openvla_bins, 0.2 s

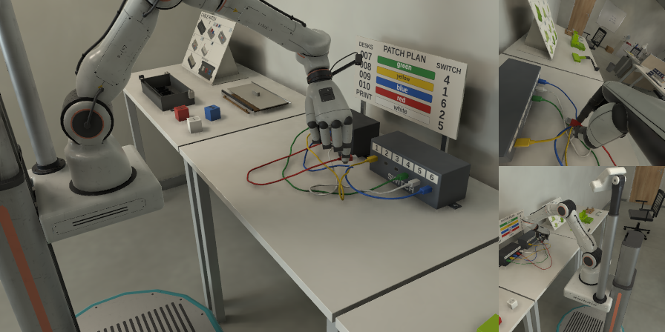R 245 -31 1208, 21 87 45, 3 46 -89, 1, tips 22 51 176, 23 81 178, 9 64 89, -15 60 80, -31 60 72. Base. Camera 663, -7 -88 -47

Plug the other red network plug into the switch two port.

151 131 137 124 102 115 0 128 128 128 128 128 128 128 128 128 128 128 128 128 128 128 128 128 128
